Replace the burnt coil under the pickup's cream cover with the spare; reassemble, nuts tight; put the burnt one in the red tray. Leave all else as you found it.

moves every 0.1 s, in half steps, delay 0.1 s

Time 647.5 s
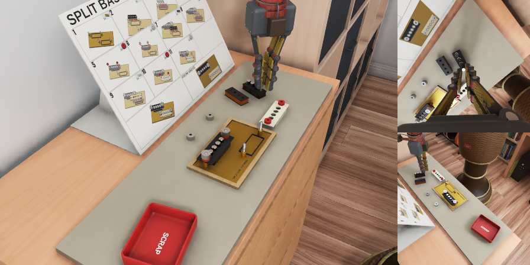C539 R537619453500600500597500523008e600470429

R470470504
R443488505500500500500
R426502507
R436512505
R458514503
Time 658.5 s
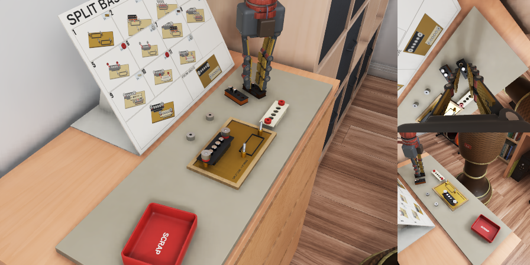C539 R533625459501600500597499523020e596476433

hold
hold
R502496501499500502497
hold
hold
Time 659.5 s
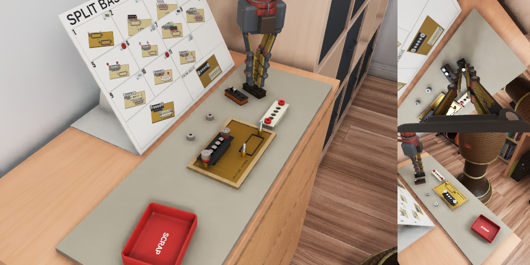C539 R533621459499600500597501522008e599473432

R484474483
R471490469
R464502459
R468506464
R478502475500498500500
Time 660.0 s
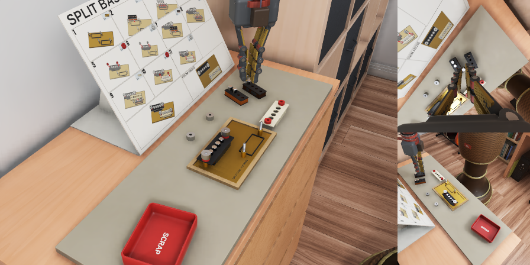C539 R527617452500600500597500523008e596473428

hold
R501496498
hold
hold
R501504502
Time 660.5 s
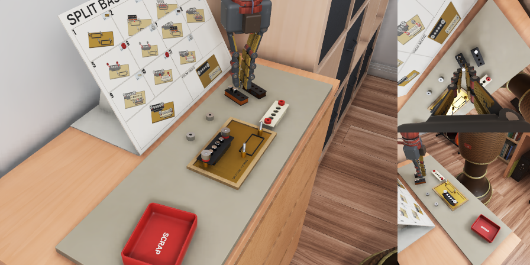C539 R524618449500600500597500523008e595474426

R501514502
R501524502
R501528502
R504522501
R504514501
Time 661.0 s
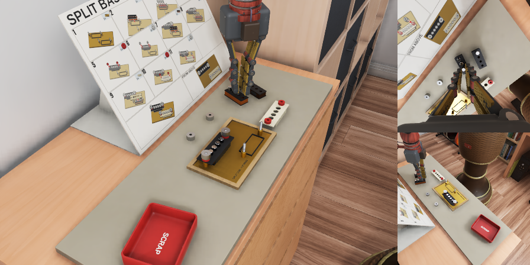C539 R523623450500600500597500523008e592478427

hold
hold
R502496501
hold
R502498501500500500512
hold
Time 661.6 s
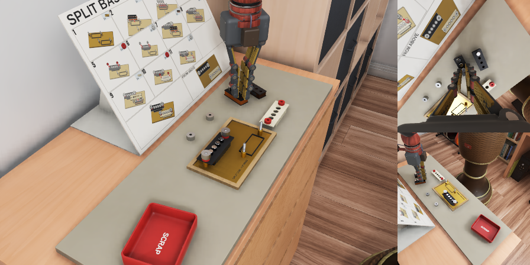C539 R523625450500600500597500523008e592479427

hold
hold
hold
hold
hold
hold
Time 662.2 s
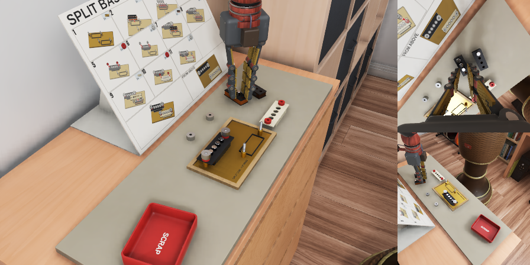C539 R523625450500600500597500523020e592479427

R502486501
R502474501
R502466501
R505470504
R509482513
R515496523
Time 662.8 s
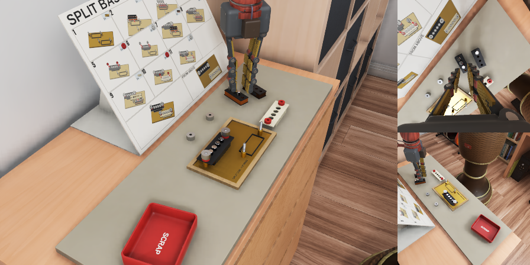C539 R524620450500600500597500523020e594475427

R524504540
R531506552500502500500
R530504548
R523502531
R511500513
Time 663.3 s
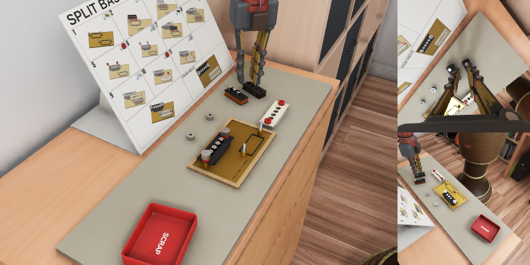C539 R529621460500600499597500523020e596475432

hold
R502496501
hold
hold
hold
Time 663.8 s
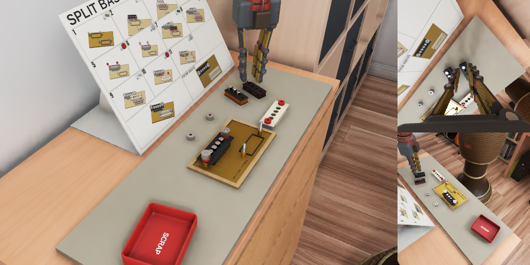C539 R531621461500600500597500523020e597475433

R502504501
R502512501499500502487
R502516501
R502512501
R504506501
hold
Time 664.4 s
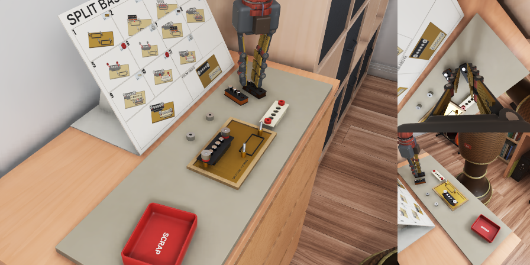C539 R530625462500600499597500523020e596477434

hold
hold
hold
R502496501500500500497
hold
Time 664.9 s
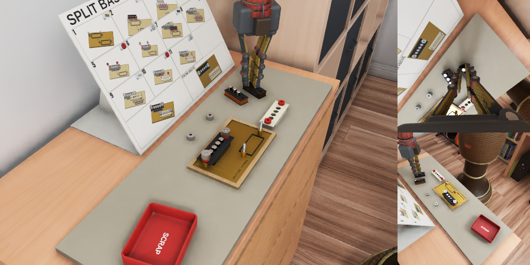C539 R531625462500600500597500523008e596478434

hold
R502490501
R502480501
R502466501
R501460496
R497464487
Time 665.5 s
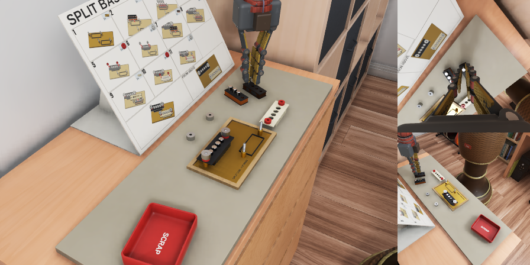C539 R531621462500600500597500523008e598474433

R493474473
R487488451
R480500436
R482504443
R488502461
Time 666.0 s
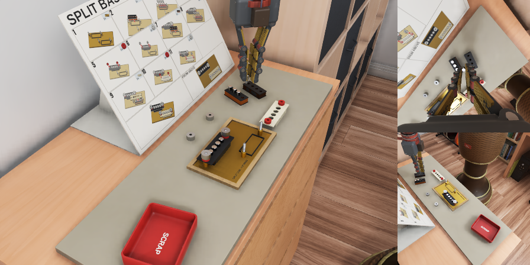C539 R528617452500600500597500523008e597472428

R497500482
R503498497
hold
hold
R501504502
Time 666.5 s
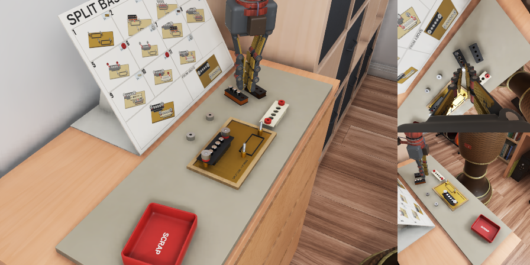C539 R526618447500600500597500523008e596473425

R501514504
R501524502
R503528503
R504522501
R502514501
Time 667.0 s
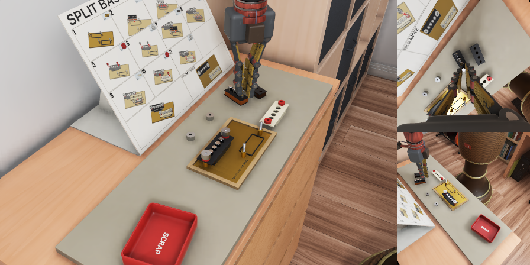C539 R525623447500600499597500523008e594476426

hold
hold
hold
hold
R504498501500500500512
hold
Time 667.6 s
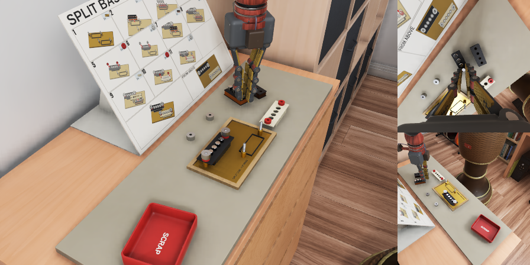C539 R525625447500600500597500523008e593477426

hold
hold
hold
hold
hold
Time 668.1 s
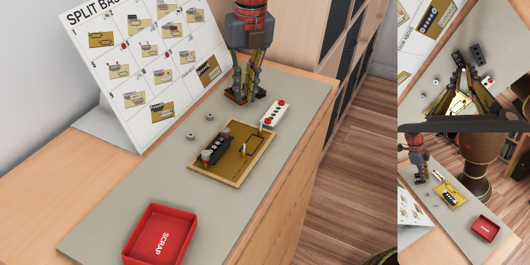C539 R526625447500600500597500523017e593478426

hold
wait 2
R502486501
R502474501
R502466501
R503470503500496500515
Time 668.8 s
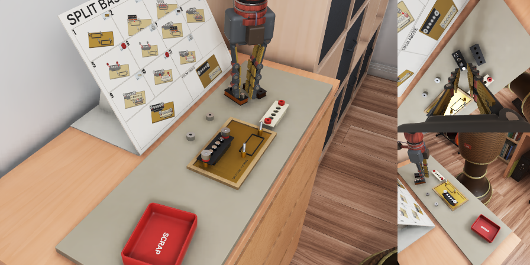C539 R525622447500600500597500523020e594476426

R498482508500476500500
R495496511500454500500
R491504518500444500500
R487504523500446500500
R488502522500466500500
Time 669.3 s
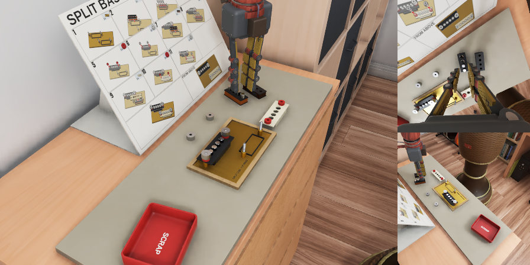C539 R523620451500600500582500557031e593476427

R492502514500488500500
hold
hold
R504496501
hold
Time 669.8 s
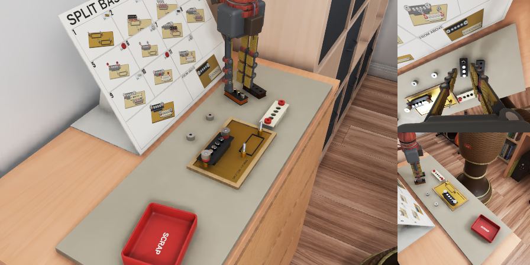C539 R522621452500600500579500562035e592478428

R501498502
R501504502
R502512501
R504520501
R504522501499500502482
R502518501
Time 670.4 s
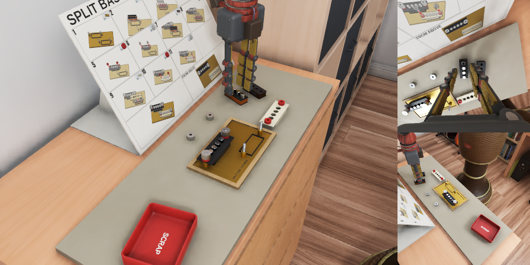C539 R522624452501600500579500562035e591480429

R502510501
R502504501
hold
hold
hold
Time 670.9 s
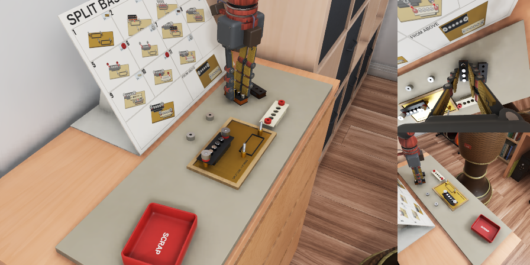C539 R522628452500600500579500562024e590481429

hold
R504490501500500500490
R504482501
R502470501
R502460501
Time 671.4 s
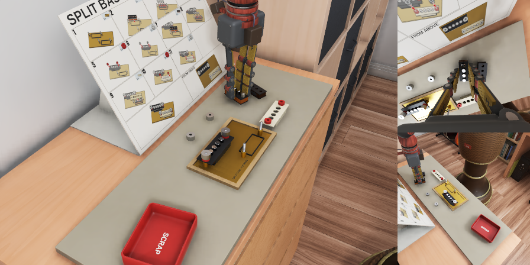C539 R522626452500600500579500562023e591480429

R501452502
R502452499500504500500
R504462485500524500500
R506474462499550498500
R510488432499574498500
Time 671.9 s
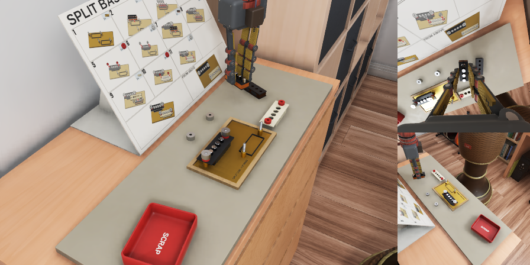C539 R522616451499600500583501556023e595474427

R511496408500592500500
R515502394502600501500
R515500392500598500500
R516502395498584499500
R514502402498564499500
